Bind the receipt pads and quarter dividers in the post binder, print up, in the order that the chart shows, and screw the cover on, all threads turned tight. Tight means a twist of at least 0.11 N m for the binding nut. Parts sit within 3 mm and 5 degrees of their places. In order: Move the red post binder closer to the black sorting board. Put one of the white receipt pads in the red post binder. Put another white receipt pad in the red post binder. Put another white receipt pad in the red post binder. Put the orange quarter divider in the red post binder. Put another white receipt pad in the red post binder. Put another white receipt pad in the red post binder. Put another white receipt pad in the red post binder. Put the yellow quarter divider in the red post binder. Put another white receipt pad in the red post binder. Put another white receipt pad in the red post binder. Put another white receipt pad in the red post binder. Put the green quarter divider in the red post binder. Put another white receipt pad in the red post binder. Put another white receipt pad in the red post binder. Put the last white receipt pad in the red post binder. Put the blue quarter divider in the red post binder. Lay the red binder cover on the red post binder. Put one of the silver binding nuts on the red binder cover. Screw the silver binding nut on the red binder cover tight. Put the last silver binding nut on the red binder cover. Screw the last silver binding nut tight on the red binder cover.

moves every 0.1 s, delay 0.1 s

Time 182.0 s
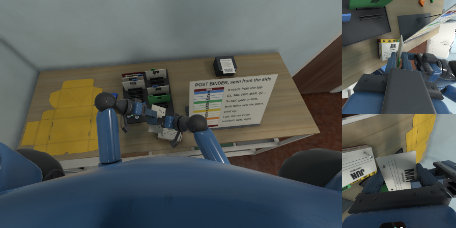C566 R486674317427563526433427488089e567647232 L485666325567573512573437474020e451649242 E500566

L499499500
R501501500 L496496499
R503502500 L493492498
R505504501 L489487498
R506506501499501500500 L487485500501501501500
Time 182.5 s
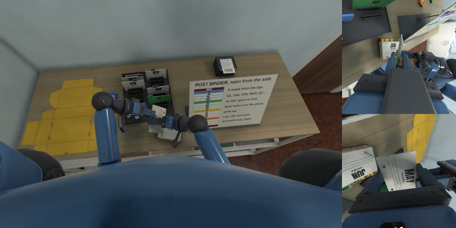C566 R487675317427563526433427488089e567647232 L482664324567573512573437474020e451649243 E500566

R507509502491507498500 L489488514504505505500
R508512504482515496500 L493492530508510509496
R509514506477521495500 L496497545510514512500
R510514506474525493500 L498500554511516515500
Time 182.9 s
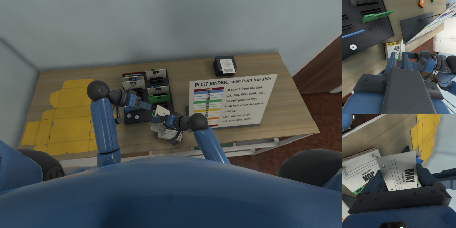C566 R491679319433570525430430513089e566648233 L478659333561578512575447461020e450649253 E500566

R510513505474527491500 L499501560512519517500
R510512505476528490500 L500501564511521518500
R509511505478529489500 L500502566509523519500
R509510504479530488500 L500503566508524520500
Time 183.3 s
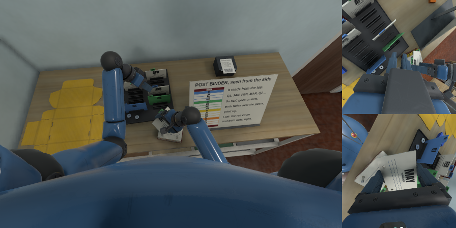C566 R495685321454587518438454564089e563649241 L478660360543590509568474432016e451644279 E500566

R509508504481531486500 L500503566507525520500
R508507504483531486500 L499502564506525519500
R506506503487530487500 L498501557504522517500
R505504502489529488500 L498501550503519515500
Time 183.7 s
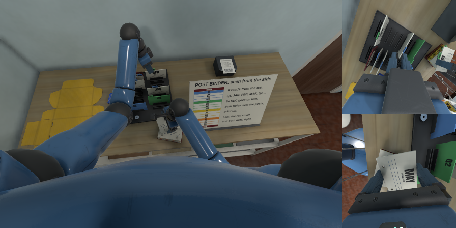C566 R499689322479597509471485595089e556649252 L477661388519598505542496409016e457628306 E500566

R505503501491528488500 L498501544503518513500
R504502500493527489500 L498500538502516511500
R502502500496521492500 L498500527502512508500
R501501501498510496500 L499500513
